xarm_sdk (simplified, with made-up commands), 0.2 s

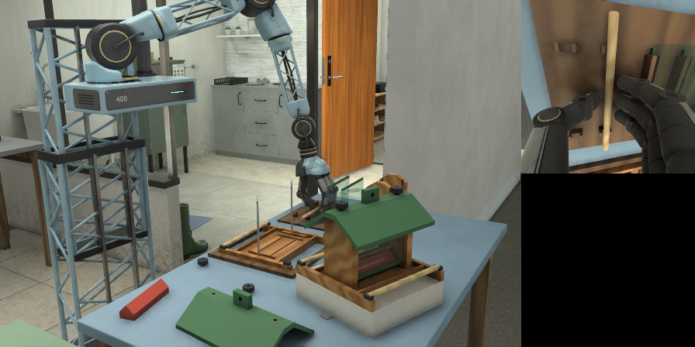R 453 518 28, 21 2 -98, 97 12 21, 21, tips 0 -23 175, 30 22 178, 0 22 178, -30 22 178. Base. Camera 1483 -933 609, -65 72 -25, 75 66 -3
arm.set_servo_cartesian([453.4, 517.5, 28.2, 168.0, 0.0, 97.1])
arm.set_gripper_position(119)
arm.move_thumb(0.0, -23.1, 175.4)
arm.move_index(30.3, 22.1, 177.9)
arm.move_middle(0.0, 21.6, 178.0)
arm.move_ring(-30.3, 22.0, 177.9)
base.move(0.0, 0.0, 0.0)

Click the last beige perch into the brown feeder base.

arm.set_servo_cartesian([453.5, 517.3, 28.1, 167.9, 0.0, 97.0])
arm.set_gripper_position(72)
arm.move_thumb(0.0, -19.2, 175.3)
arm.move_index(30.3, 17.3, 177.9)
arm.move_middle(0.0, 16.9, 178.0)
arm.move_ring(-30.3, 17.2, 177.9)
base.move(0.1, 0.0, 0.0)
